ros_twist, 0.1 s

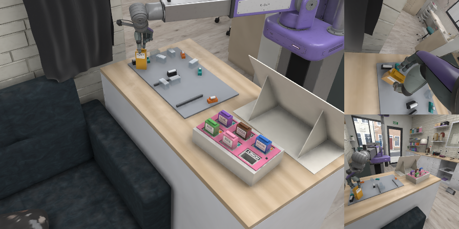R 713 -327 1001, 10 10 -99, -67 -73 -14, 41, tips 15 20 122, 24 76 123, 6 76 123, -9 32 78, -18 32 71. Base. Camera 1454 959 1869, -44 -61 -65, -82 58 1

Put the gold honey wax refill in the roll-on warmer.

twist: {linear: {x: 0.001, y: -0.006, z: -0.047}, angular: {x: 0.00, y: 0.00, z: 0.00}}
gripper: {position: 0.041}
thumb: {thumb_x: 0.000, thumb_y: 0.000, thumb_z: 0.000}
index: {index_x: 0.000, index_y: 0.000, index_z: 0.000}
middle: {middle_x: 0.000, middle_y: 0.000, middle_z: 0.000}
ring: {ring_x: 0.000, ring_y: 0.000, ring_z: 0.000}
little: {little_x: 0.000, little_y: 0.000, little_z: 0.000}
cmd_vel: {linear: {x: 0.000, y: 0.000}, angular: {z: 0.00}}
